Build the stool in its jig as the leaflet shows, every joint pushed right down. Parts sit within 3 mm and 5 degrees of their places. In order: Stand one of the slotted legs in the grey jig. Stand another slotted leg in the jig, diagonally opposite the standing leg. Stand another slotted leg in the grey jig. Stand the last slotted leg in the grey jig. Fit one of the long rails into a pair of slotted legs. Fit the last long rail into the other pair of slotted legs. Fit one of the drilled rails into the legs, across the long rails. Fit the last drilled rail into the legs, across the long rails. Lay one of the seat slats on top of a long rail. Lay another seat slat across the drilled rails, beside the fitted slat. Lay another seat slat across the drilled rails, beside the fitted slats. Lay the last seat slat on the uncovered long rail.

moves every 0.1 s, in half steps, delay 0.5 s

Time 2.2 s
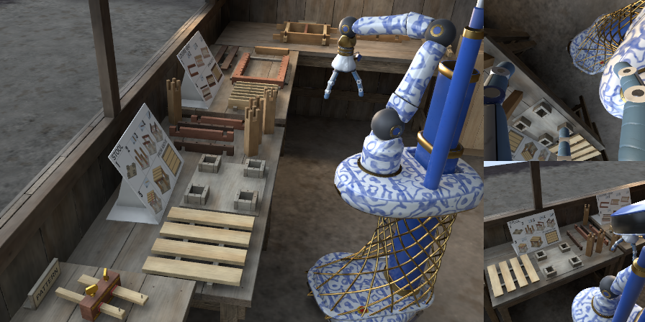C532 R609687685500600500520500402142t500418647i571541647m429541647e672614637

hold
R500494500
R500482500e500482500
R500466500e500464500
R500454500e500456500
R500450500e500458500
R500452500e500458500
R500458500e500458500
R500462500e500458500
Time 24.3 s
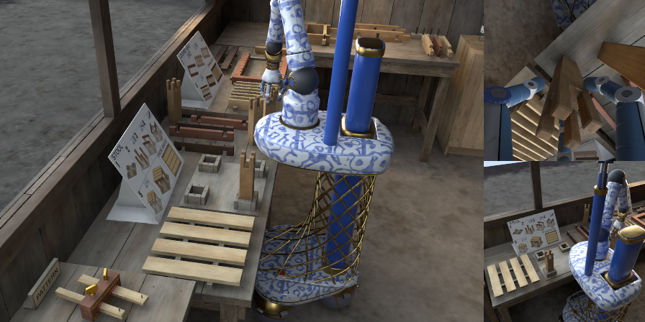C532 R545728749500600500402500481063t500461646i534519646m466520646e550597705

Rt500509500i499500500m501500500
Rt500504498i492496498m508495498
Rt500502500i498499500m502499500
Rt500501500i499499500m502499500
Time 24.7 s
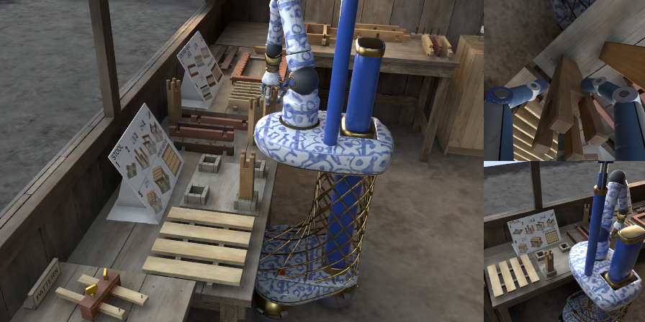C532 R545730749500600500402500481056t500464646i531518646m468518647e549598707

Rt500508498i491495497m510495497
Rt500514495i482490493m519490493
Rt500517493i478488490m523487490
Ri478489491m522489491
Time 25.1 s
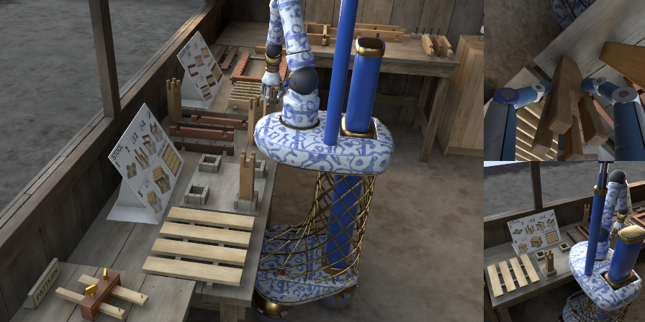C532 R545730749500600500402500481050t500471646i530517646m469517647e549598707

Rt500512495i478491492m522490491
Rt500510496m523491491
Ri478492492
R500496500m523492491
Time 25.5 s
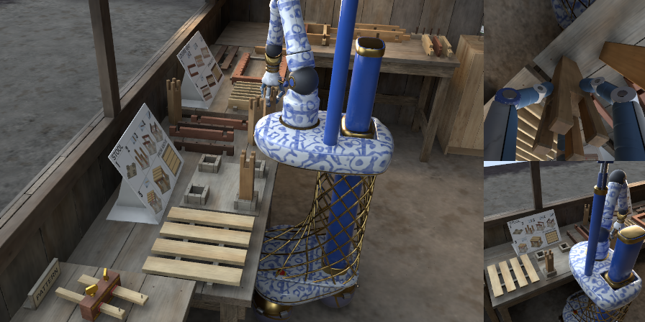C532 R545730749500600500402500481044t500476645i529515646m470515646e549598707

R499478498
R495456498
R484436494500496500500i477493491m524492491
R471420490499490498500
R448426481499484498500
R426442471498478501500
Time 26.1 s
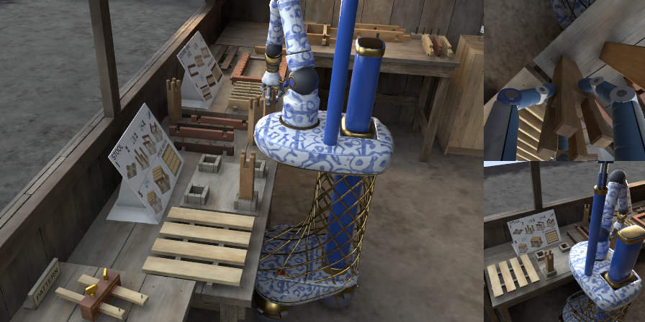C532 R545730749500600500402500481042t500478644i529514645m471514646e549598707

R411460468498474501500i476494491m524493491
R402474463498472501500
R398486460498470501500
R400494455498468501500
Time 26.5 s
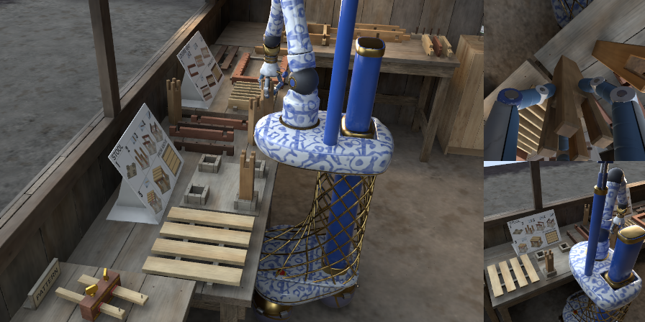C532 R542716748500600500403500478042t500478644i529514645m471515646e552592696

R404498449499466503500m525494491
R409500442499466503500t500508497
R418498431497466504500
R428498420496466502500i476494491
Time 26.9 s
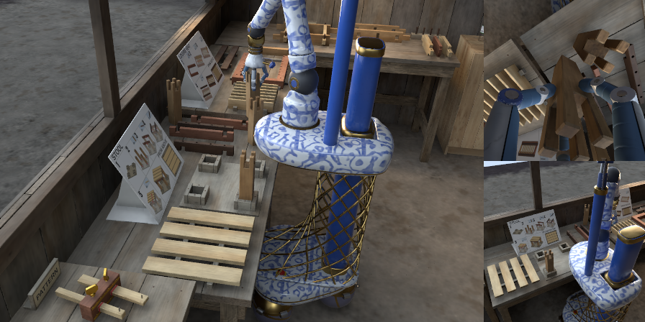C532 R523707741501600500409501460042t500479644i528515646m471515646e551590688

R441498411498464501500
R452498406499464503500m525494490
R466496399497466504500t500507497
R475496394496468502500
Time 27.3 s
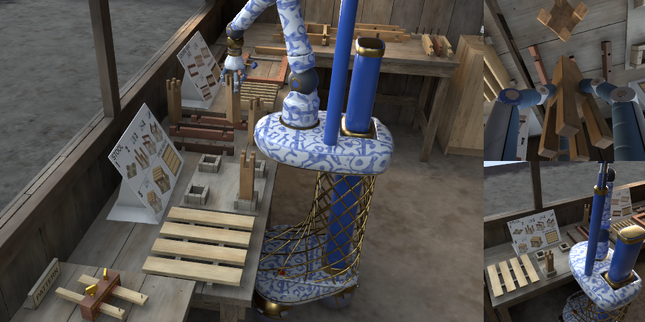C532 R502706730501600500422500438042t500479644i529515646m471515646e545591687

R483496392498468501500i476495491
R488498393498468501500
R492500393498470501500
R492506397496472502500t500506497m525495490
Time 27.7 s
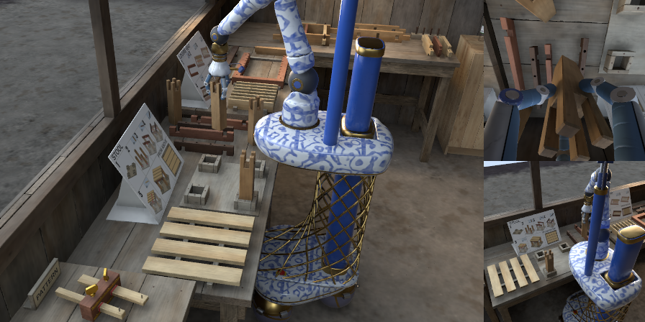C532 R488706711500600499442499419042t500479644i529515646m471515646e542591682

R493520412496476502500
R495534434498482501500i475495491
R497536466498490501500
R497530490498496501500t500505498
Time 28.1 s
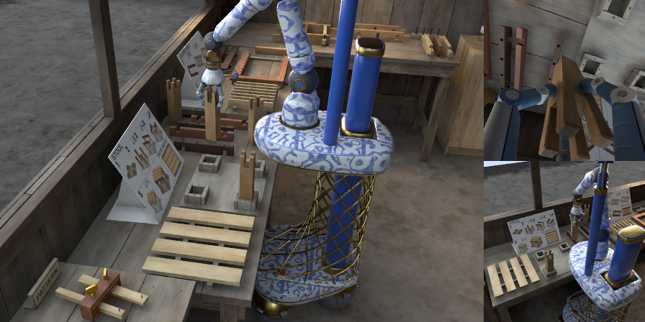C532 R483706687500600498464498407042t500479644i529515646m471516646e543590676

R500516500
hold
Rm526495490
Ri475496490
